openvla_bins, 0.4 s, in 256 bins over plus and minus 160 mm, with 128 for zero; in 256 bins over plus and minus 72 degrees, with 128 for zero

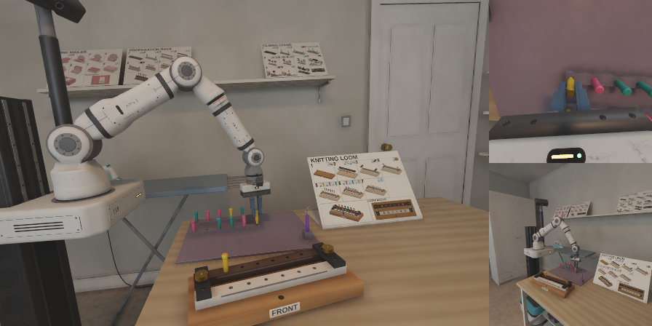R 48 196 886, 7 99 15, -96 10 -24, 14. Base. Camera 406, -6 -99 -15

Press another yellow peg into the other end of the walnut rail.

150 119 64 128 128 128 1 128 128 128
